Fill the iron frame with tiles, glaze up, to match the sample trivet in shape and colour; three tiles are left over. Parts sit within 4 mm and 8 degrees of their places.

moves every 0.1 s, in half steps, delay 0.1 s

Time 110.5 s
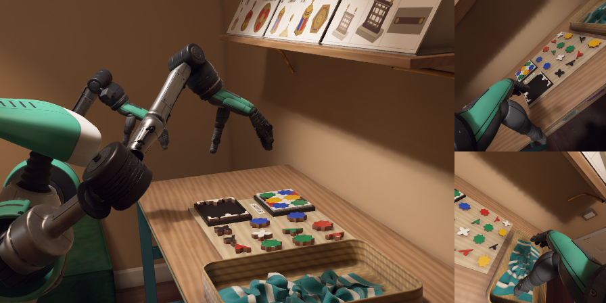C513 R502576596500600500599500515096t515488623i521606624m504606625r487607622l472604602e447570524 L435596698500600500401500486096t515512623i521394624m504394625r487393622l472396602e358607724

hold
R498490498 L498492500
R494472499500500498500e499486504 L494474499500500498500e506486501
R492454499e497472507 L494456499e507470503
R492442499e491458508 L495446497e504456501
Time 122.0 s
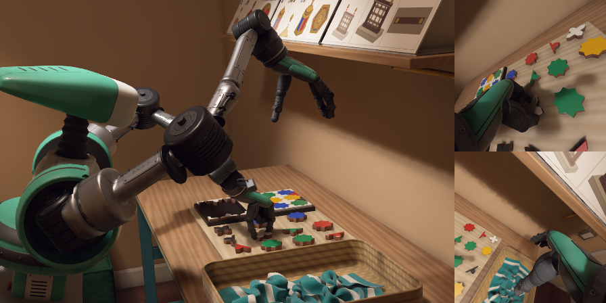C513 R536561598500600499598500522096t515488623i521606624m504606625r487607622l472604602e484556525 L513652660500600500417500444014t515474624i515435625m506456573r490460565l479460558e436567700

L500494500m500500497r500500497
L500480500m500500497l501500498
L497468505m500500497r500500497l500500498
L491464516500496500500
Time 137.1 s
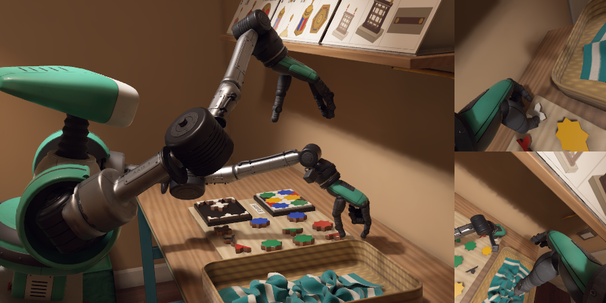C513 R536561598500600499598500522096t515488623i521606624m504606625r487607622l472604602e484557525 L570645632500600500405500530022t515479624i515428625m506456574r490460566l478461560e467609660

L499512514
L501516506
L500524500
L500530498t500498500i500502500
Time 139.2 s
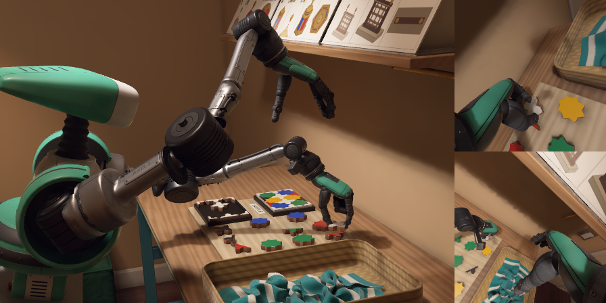C513 R536561598500600500598500522096t515488623i521606624m504606625r487607622l472604602e484557525 L560641644501600500405501531012t515472624i515435625m506456565r490459558l479460553e461615671

L427498568498506502500m500499498r500499498e442522573
L427500568498508502500
L427500568
L427500568500506502500r499498499l500499499
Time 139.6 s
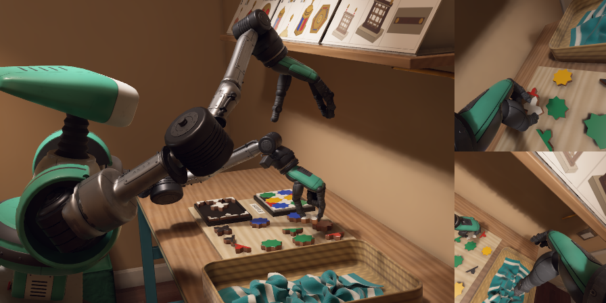C513 R536561598500600500598500522096t515488623i521606624m504606625r487607622l472604602e484557525 L544641658501600500407501535011t515472624i515435625m506455563r490458556l478459551e448620687

L427500568500508502500
L427500568498506502500
L427500568498506502500
L427500568500506502500
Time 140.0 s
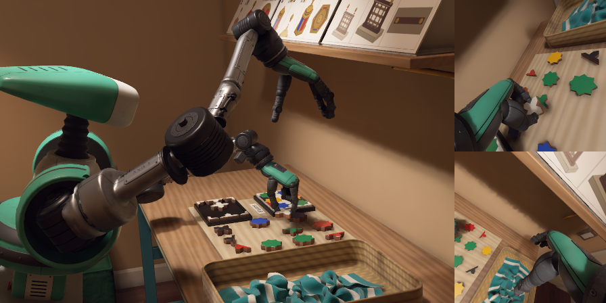C513 R536561598500600500598500522096t515488623i521606624m504606625r487607622l472604602e484557525 L528641673501600500408501539011t515471624i515435625m506455563r490457556l478458551e433623699

L427502568500506502500
L427500568498506500500
L427500568498506500500
L427502568500506502500e415458534
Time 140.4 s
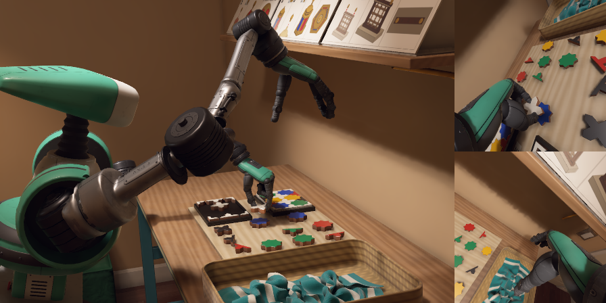C513 R536561598500600500598500522096t515488623i521606624m504606625r487607622l472604602e484557525 L512641687501600500410501543010t515471624i515436625m506455563r490457556l478458551e416620708

L425502568500506502500
L428500566498506502500
L446502550
L464504535500502500500
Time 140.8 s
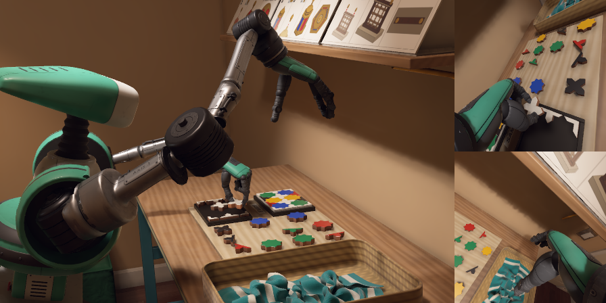C513 R536561598500600500598500522096t515488623i521606624m504606625r487607622l472604602e484557525 L497641701500600500412500547010t515470624i515436625m506455563r490457556l478458551e397609715

L470506528500504500500t500492498i502510497e463420507
L472506523e474374503
L476510523e481388495
L478514522500500500500
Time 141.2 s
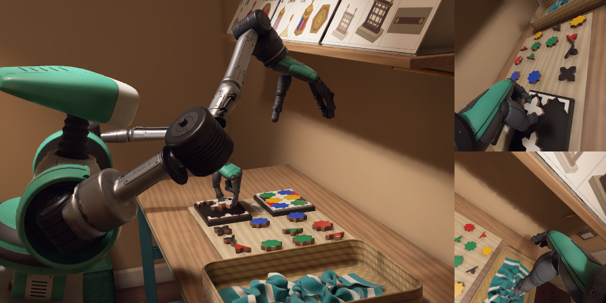C513 R536561598500600499598500522096t515488623i521606624m504606625r487607622l472604602e484557525 L491642706500600500413500549009t515470624i516436625m506455563r490457556l478458551e388590716

L486508515
hold
L498500500
hold
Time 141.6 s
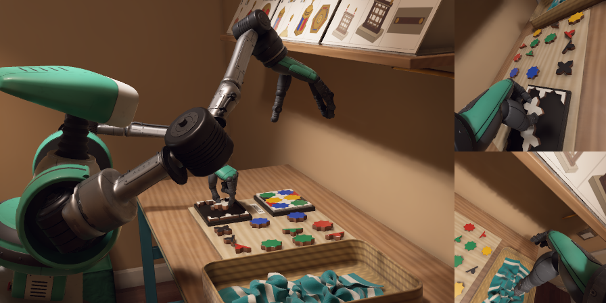C513 R536561598500600499598500522096t515488623i521606624m504606625r487607622l472604602e484557525 L488644709500600500413500549011t515471624i516436625m506455563r490457556l478458551e387582715

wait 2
L500502498500498500500
L500504498500494500500
L500506500
L500508500
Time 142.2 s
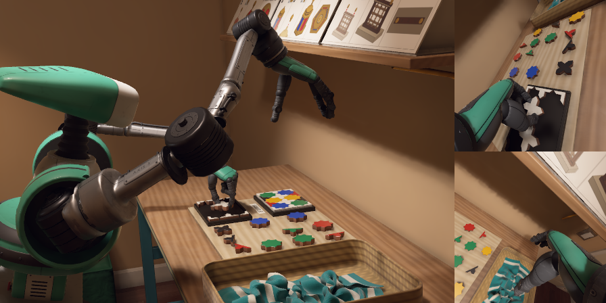C513 R536561598500600499598500522096t515488623i521606624m504606625r487607622l472604602e484557525 L488645709500600500412500547012t515473624i516435625m506455563r490457556l478458551e387581715

L500510500
L500510500
L500510500
L500510500
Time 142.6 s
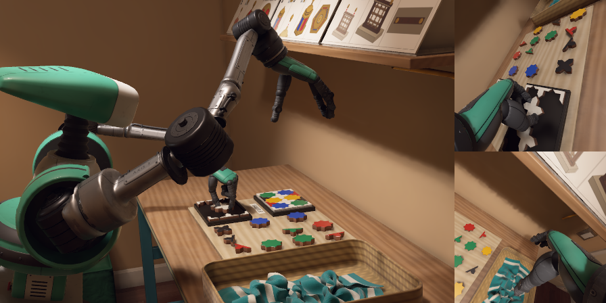C513 R536561598500600499598500522096t515488623i521606624m504606625r487607622l472604602e484557525 L488647709500600500412500547012t515473624i516435625m506455563r490457556l478458551e387582715

L500510500
L500510498
hold
L500502500
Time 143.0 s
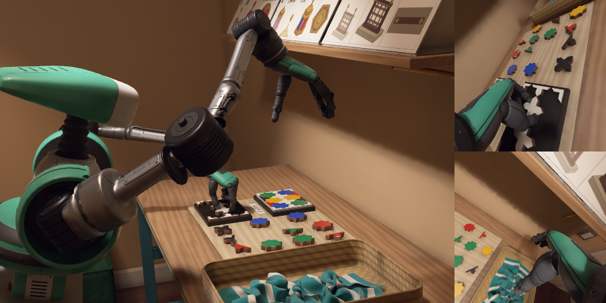C513 R536561598500600499598500522096t515488623i521606624m504606625r487607622l472604602e484557525 L488650709500600500412500547012t515473624i516435625m506455563r490457556l478458551e387583715

hold
hold
hold
L498498500
Lt502489497i501510497
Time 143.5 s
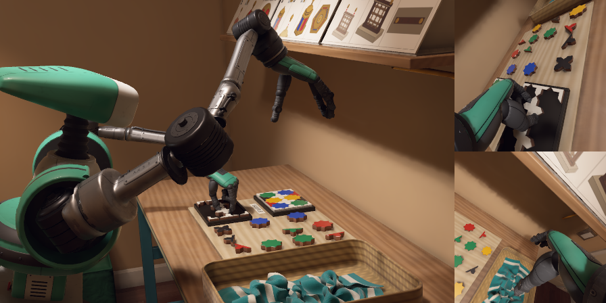C513 R536561598500600499598500522096t515488623i521606624m504606625r487607622l472604602e484557525 L488650709500600500412500547012t515473624i516435625m506455563r490457556l478458551e387583715

L500498500
hold
L500500500t501492498i501507498
L500502500t500497500i500503500
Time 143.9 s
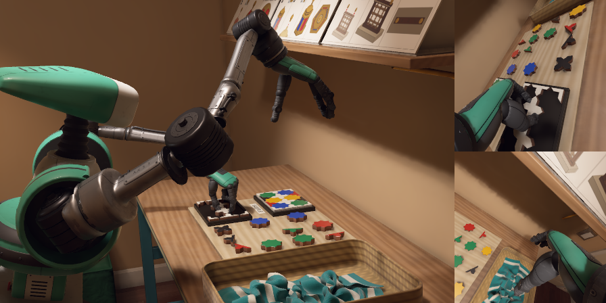C513 R536561598500600499598500522096t515488623i521606624m504606625r487607622l472604602e484557525 L488650709500600500412500547012t515472624i515435625m506455563r490457556l478458551e387583715

Lt500501500i500499500
Lt499501500
L498502500t500502500i501499500
Lt500503500i500498500
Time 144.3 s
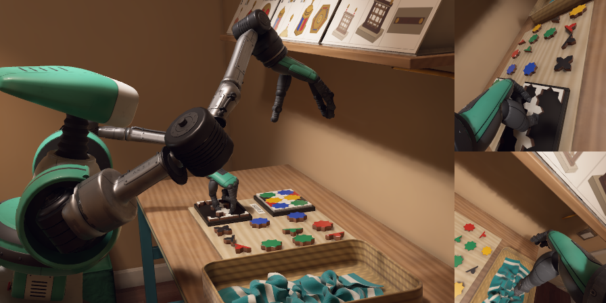C513 R536561598500600500598500522096t515488623i521606624m504606625r487607622l472604602e484557525 L488650709500600500412500547014t515473624i515433625m506455563r490457556l478458551e387583715

Lt500505500i500497500
Lt500505500
L500498500t500500501i500501500m500501511r500503510l501503509
L500486500t500494499i500506499m500501510r500503509l501503508
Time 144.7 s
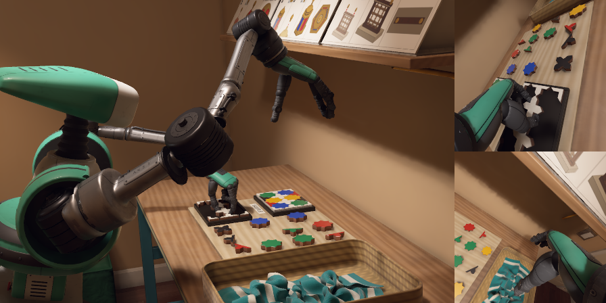C513 R536561598500600499598500522096t515488623i521606624m504606625r487607622l472604602e484557525 L488650709500600500412500547018t515476624i515431625m506456563r490457556l478458551e387583715

L502472498t501489498i501510498m500500504r500501504l501501504
L505466485t501489498i501510498m500500497r500500497l501499498
L509468470500498500500i501510498r500500497
L516476454t500490498m500500497r500500497l500500498e506498501
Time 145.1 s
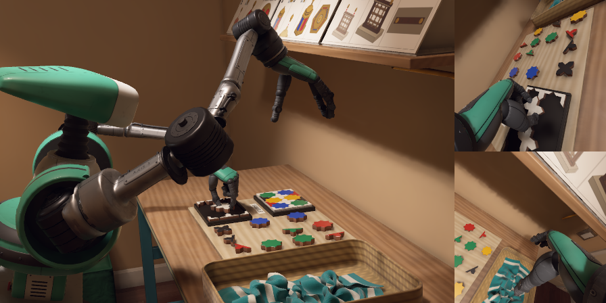C513 R536561598500600499598500522096t515488623i521606624m504606625r487607622l472604602e484557525 L489645707500600500412500547013t515473624i515434625m506457569r490459561l479460556e387582715

L524480441500498500500i501510498m500500497r500499497l500500498e517504503
L527488426500496500500t500491498i501509498m500500497l500500498e528476499
L530494417500496500500t501494499i501506499m500500497r500499497l500499498e541444493
L533496411t501496499i501504499m500499498e556426484
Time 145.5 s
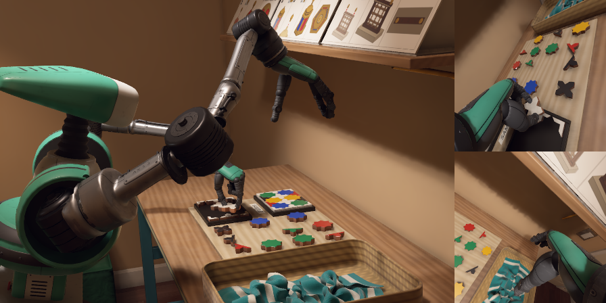C513 R536561599500600499598500522096t515488623i521606624m504606625r487607622l472604602e484557525 L494641693500600501411500545013t515473624i515434625m506457565r490459558l479460553e391579715

L535498410500498498500t501497499i501503499m500499500r500499500l500499500e563426477
L535498410500496498500t500498499i500502499m500500503r500500502l501500501
L535498410500496498500m500500504r500500503l501501502
L534498408500496498500t500494499i500506499
